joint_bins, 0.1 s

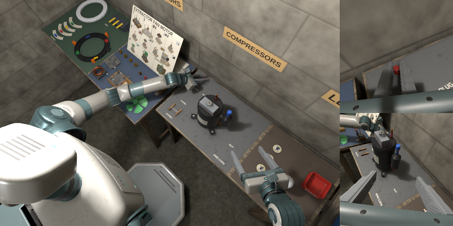R joints 79 84 -91 134 -94 29 -7, 507 -265 286, 47 64 -61, 80 -59 0, 96. L joints 31 26 -41 81 -157 35 18, 797 177 21, 78 -29 -55, -35 -94 0, 15. Torso joints 780. Base. Camera 236 -220 1068, 22 34 -91, 70 -70 -10

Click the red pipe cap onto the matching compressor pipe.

128 128 128 128 128 128 128 192 128 128 128 130 128 129 128 0 128 128 128 128
